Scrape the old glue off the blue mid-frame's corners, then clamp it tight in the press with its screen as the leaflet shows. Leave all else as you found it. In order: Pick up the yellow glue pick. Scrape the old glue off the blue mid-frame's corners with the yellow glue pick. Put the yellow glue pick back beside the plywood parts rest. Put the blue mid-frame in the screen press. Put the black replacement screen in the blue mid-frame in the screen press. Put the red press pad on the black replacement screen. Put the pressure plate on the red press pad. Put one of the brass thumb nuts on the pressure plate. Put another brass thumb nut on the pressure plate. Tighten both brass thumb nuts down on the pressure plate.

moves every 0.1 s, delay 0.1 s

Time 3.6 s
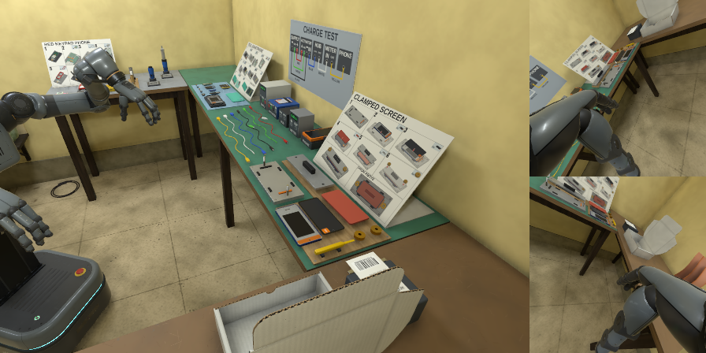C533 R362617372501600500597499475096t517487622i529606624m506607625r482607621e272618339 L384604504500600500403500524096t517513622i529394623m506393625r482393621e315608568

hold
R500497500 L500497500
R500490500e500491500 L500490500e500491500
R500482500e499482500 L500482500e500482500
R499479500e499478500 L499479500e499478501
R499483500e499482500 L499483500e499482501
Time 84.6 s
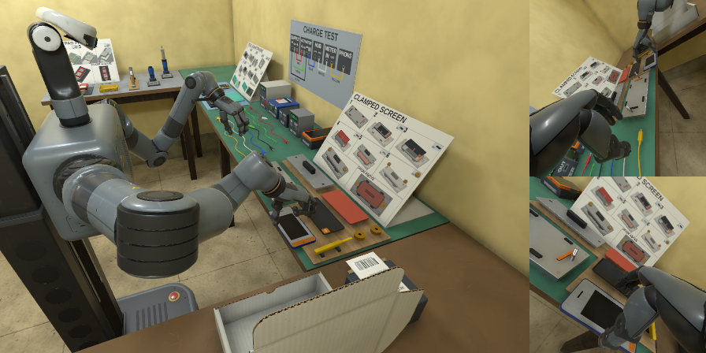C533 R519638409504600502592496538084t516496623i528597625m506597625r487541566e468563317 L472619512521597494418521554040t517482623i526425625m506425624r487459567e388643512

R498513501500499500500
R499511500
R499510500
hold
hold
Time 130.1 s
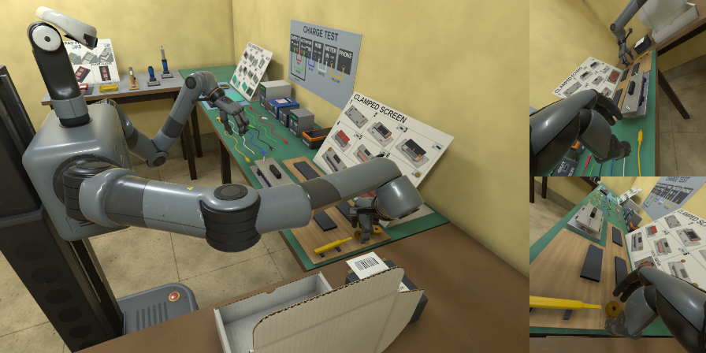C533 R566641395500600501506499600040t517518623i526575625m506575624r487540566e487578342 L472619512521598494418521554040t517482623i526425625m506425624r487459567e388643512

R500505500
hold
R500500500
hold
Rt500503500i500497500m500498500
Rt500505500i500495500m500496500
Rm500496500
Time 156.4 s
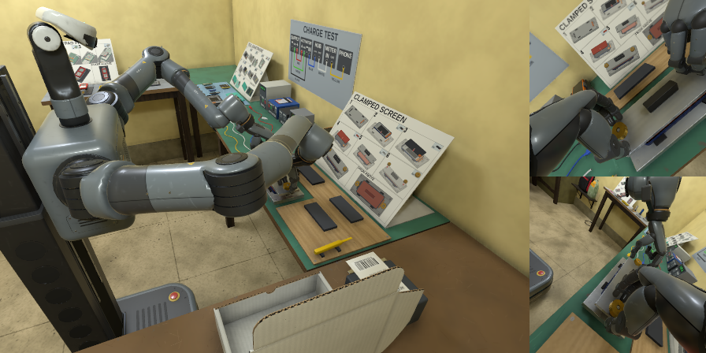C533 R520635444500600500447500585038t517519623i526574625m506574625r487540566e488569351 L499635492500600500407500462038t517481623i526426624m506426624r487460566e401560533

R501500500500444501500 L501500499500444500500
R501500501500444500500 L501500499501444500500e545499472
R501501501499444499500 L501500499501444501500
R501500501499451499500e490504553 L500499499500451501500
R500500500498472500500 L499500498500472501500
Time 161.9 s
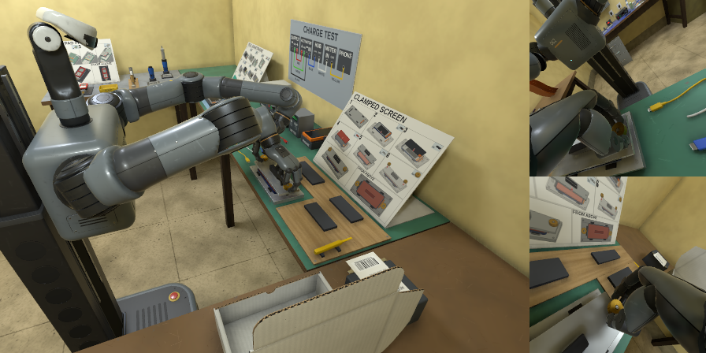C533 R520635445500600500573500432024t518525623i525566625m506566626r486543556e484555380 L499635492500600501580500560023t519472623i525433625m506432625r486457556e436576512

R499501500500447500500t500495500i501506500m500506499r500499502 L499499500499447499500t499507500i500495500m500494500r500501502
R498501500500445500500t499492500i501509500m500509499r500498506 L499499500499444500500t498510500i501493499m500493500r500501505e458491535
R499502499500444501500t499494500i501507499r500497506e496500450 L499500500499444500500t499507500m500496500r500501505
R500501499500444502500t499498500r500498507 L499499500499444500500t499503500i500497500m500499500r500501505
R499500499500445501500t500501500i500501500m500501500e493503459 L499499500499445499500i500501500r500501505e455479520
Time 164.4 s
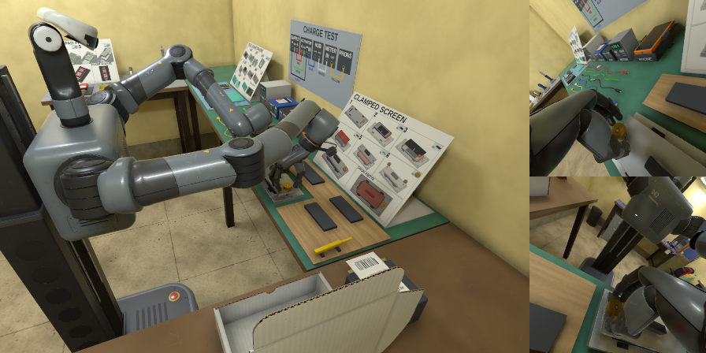C533 R519636444499600501401499485039t517519623i526575625m506574625r487540567e488579386 L500635492501600500498500400039t517481623i526426625m506425625r487460567e427556515

hold
Rt500502500i500496500m500497500 Lt500498500i500503500m500503500
R501500500499501499500t500505500i499494500m500495500 Lt500496500i500505500m500505500
R500500499499501498500i499494500m500495500 L500500500500501501500t500496500m500505500
R500500499499500499500t500504500i499494500m500495500 Lt500496500i500505500m500505500
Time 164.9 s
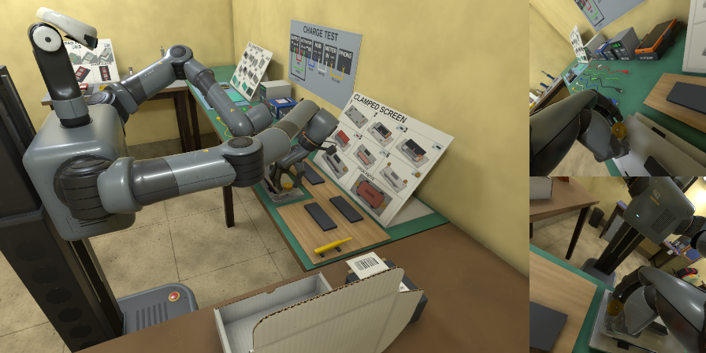C533 R520636444500600500401500484032t517522623i526570625m506571625r487540567e488579387 L499635491500600500499500400033t517479623i526429625m506429625r487460567e428556514

Rt500504500i499494500m500495500 L500500500500500500500t500497500i500505500m500505500
Rt500499500i499494500m500495500 Lt500497500i500505500m500505500
Rt500498500i499493500m500495500 Lt500496500i500503500m500500499
Ri500498499m500495500 Lt500496500i500499500
R500500500500504499500m500497500 L500500498500504500500t500496500m500499500
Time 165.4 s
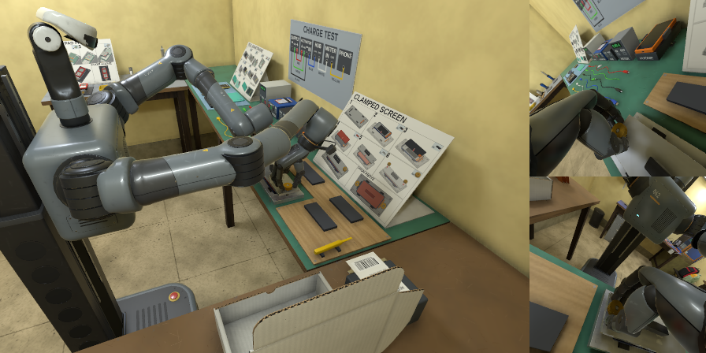C533 R520636444501600499401501484025t517522624i525563626m506564625r487540567e488579387 L499635492500600500499500400024t517474623i525434625m506433625r487460567e428556514

R500500500500523499500t501516497i499490497m500494497r500500499 L500500499500523500500t500495499i500505499m500505499
R500500500500543499500t503530491i499483495m500487494r500500497e508495458 L500500501500543500500t502481494i499515496m500513496r500500498e471495524
R499499500501553499500t504539484i498478491m500482490 L499500501500553500500t503470487i498520493m500518492r500500497
R499499500501556499500i498478491m500481490r500500497e503490439 L498500500499556500500t504464484i498520493m500518492e457500529
R499499500501557499500t505538484i498477491m500480490r500500497 L498499501499556500500r500500497
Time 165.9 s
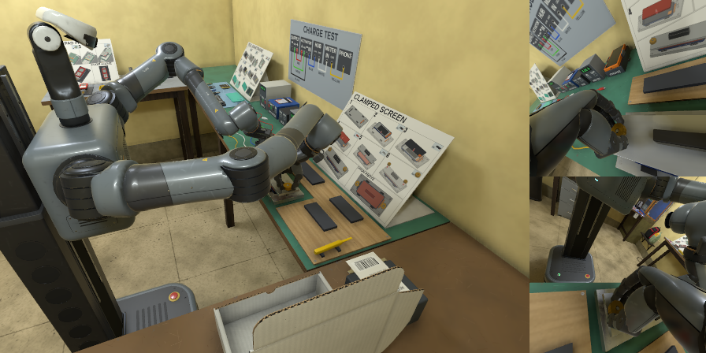C533 R519636444502600498410502544019t516526623i525561625m506563624r487540564e490577372 L500635491499600500440499420019t517471623i525437624m506435624r487460564e418555522

R499500500501556499500t506538484i498478491r500500497e492481446 L498499501500555499500r500500497
R499500500501554499500r500500497 L499499502500553499500
R500501499500551499500r500500497 L499500502499550500500r500500497e475496508
R500501499501544499500e487471478 L500499503499543500500
R500501498501537499500e488468489 L501499503500535499500e495489497
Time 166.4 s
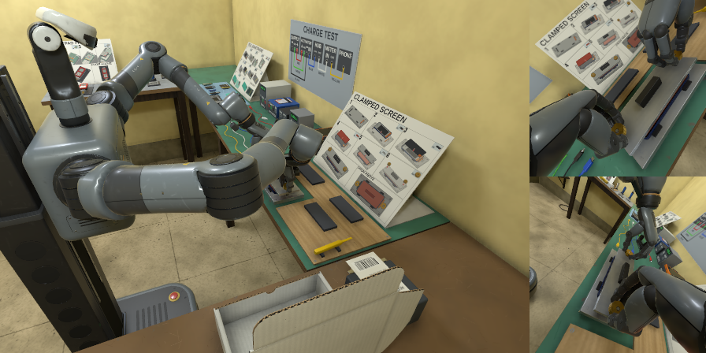C533 R519635445502600498486502599019t514526623i525560625m506563624r487540559e487567347 L499635491498600500400498504019t517471623i525437625m506435624r487460560e400556532

R501502498500533499500t508538483r500501498 L501499504500531499500r500499498
R501502498500532499500 L502499504500530500500e503503500
R501501497500532499500e492481501 L502499504500530500500e504519506
R501501498500532499500t508537484r500502499 L502499503500531500500r500499498e506529509
R501501498500532499500 L503499503500531500500e509533508
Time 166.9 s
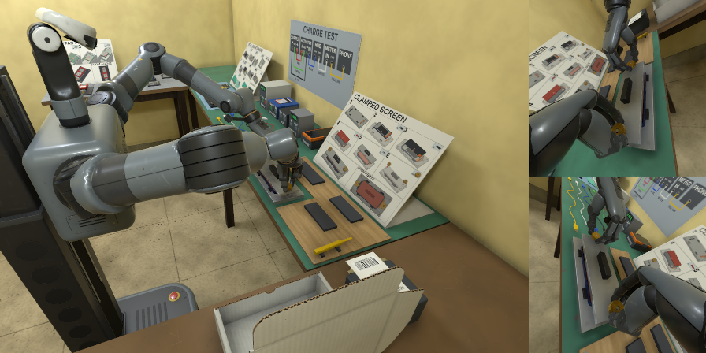C533 R519635445501600499543501590019t516527623i525561625m506564625r487541557e481554345 L498635491499600500419499559019t518471623i525436625m506435624r487459558e399556532

R501501498501538498500 L503499503500537500500
R501501499501547498500 L503499503500546500500
R501500499501554499500i498476490e507499529 L503499502500553500500
R501500499500556499500 L504499502499555500500
R500499499500556498500e505495548 L504499501499556500500
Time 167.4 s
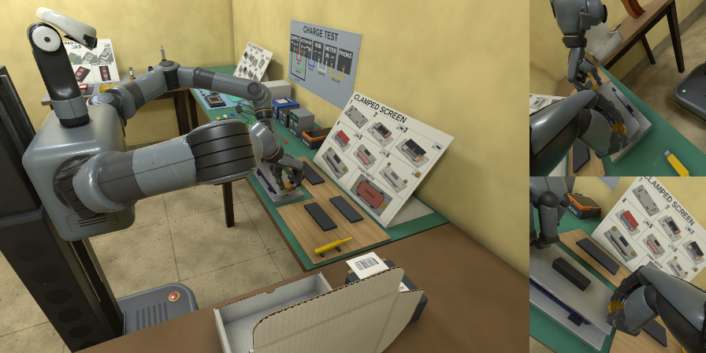C533 R519635445500600500595500530019t518527623i525562625m506563625r486543556e484554351 L498635492499600501487499599019t518471623i525436625m506435624r486458556e411571532

R500499499500556498500 L504499500500556500500e546510466
R500499499500556498500 L504499499500556500500e544503461
R500498499500556499500 L504499498500556500500e537503461
R499498500499543499500 L504499498500543500500t502466484i498520492r500499500e526502470
R498498500499522499500 L503499497500521500500
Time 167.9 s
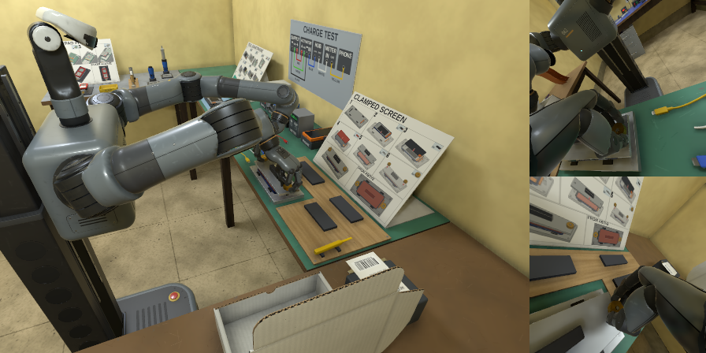C533 R520635445501600500576499435019t518527623i525561625m506563625r486543556e485555376 L499635493499600500577501564019t518470623i525436625m506434624r486458556e433577515

hold
hold
Rt502528490i498481493m500485493 L502499497500501500500t501475490i499515494m500514494
Rt501510498i499493498m500495498 Lt500491498i500505499m500505499
Rt500499500i500501500m500501500 Lt500501500i500499500m500499500
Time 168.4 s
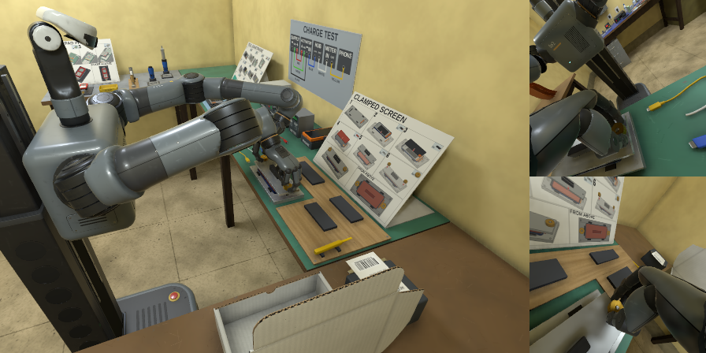C533 R520635445502600499569498427019t518527623i525562626m506563625r486543556e485556381 L499635493499600500584501555019t518470623i525435625m506434624r486457556e437577511

R499499500500496501500t500499500i500501500 L501499497500496499500t500501500i500499500
R500499500500477501500t500499500i500501500m500501500 L501500497501477499500t500502500i500499500m500499500
R500500500499457501500t500498499i500501499m500501499 L501500498501456500500t499502500i500499500m500498500e477495525
R499500500499447501500t500496499i501506499m500505499r500499502 L500499499500446500500t499506500i500496500m500495500r500501502
R499501499500445501500t498492500i501513499m500509500r500499505e498494451 L499498500499444500500t499509500i501493499m500493499r500501505
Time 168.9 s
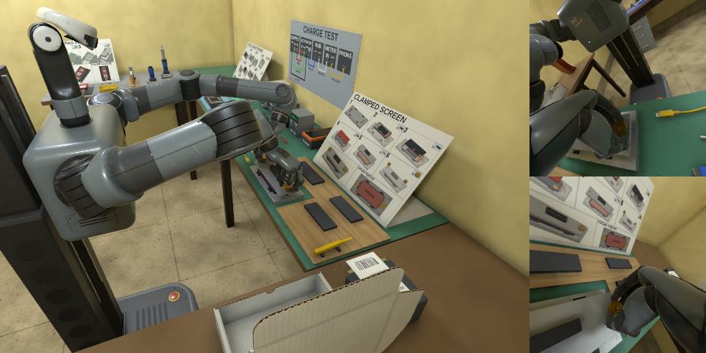C533 R520635445501600499588499453025t519523624i525565626m506565625r486543556e485555374 L500635492499600501562500579025t518473623i525431625m506431625r486457556e432576517

R499501499500444501500t498494500i501510499m500508500r500497506 L499499500499444499500t499507500i501493499m500496500r500501505
R498501500500444502500t499498501i500505500r500498506 L499500500499444499500i500497500r500501505e453483528
R498501499500445502500t499502500i500499500r500499505 L499499500499445499500t500501500r500501505
R499500499500447501500r500500504e492499470 L499499500499447500500i500502500r500501504
R500501498500455501500 L499500499499456500500r500501503
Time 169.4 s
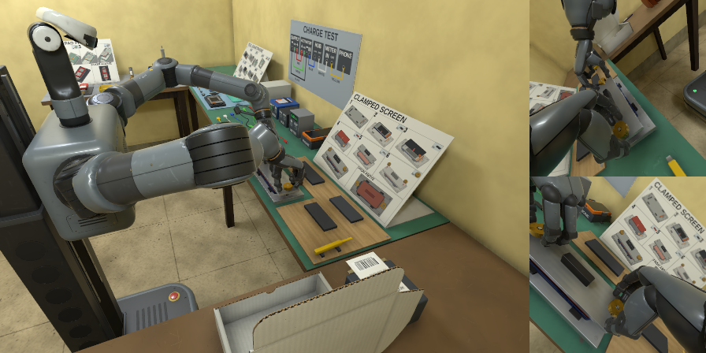C533 R519635445501600498586500551040t517518624i526575625m506574625r487540564e483555349 L499635492499600501465498594039t517481623i526425625m506426625r487459563e409569532

R500501499500465501500e493488497 L499499499499465499500e480478501
R500501499500470502500 L499500499500470499500
R499501499499470502500 L500499499500471499500r500500501
R499501500499470501500e506514498 L500500499500471499500e493486497
R499500500500470501500 L500500499500470500500
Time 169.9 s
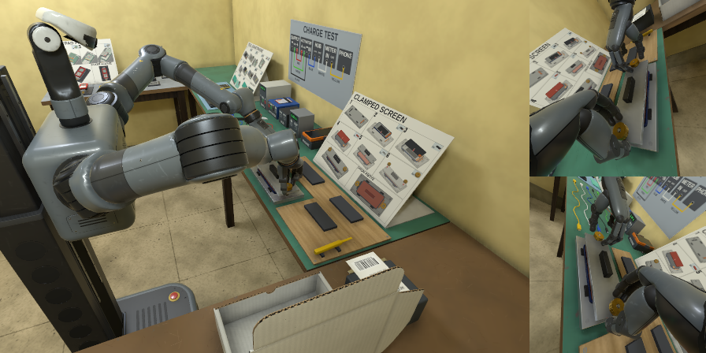C533 R519635445502600499530501595038t517519623i526574625m506574625r487540566e480550347 L499635492499600500411499546039t517481623i526426625m506426625r487460567e399558533

R499500499500469502500 L500500498499470500500e498495499
R499500500500465502500 L500500499500467500500
R499499500500458501500 L500500500500460500500
R500499500500453501500 L501500500500453499500
R501499500500448501500e513524539 L502500499500448499500e529498488
